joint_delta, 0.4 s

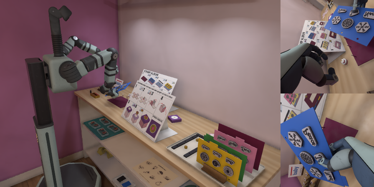R joints 112 -5 15 121 -29 60 95, 478 22 128, 57 82 3, 43 -27 -86, 3, tips 14 30 104, 19 45 105, 2 45 105, -10 44 102. L joints 130 40 22 88 -1 -34 -90, 577 233 212, 17 -5 -98, -37 92 -11, 15, tips 14 -20 90, 14 -59 91, 5 -36 62, -9 -33 56. Torso joints 776. Base. Camera -240 -1441 690, 52 79 -34, 84 -55 0

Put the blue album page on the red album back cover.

R389616804457995499807497t500532483i497483491m501493496r500497498 L493498498495493499489499t501500500i500500500m500500499r500500500 B500500500
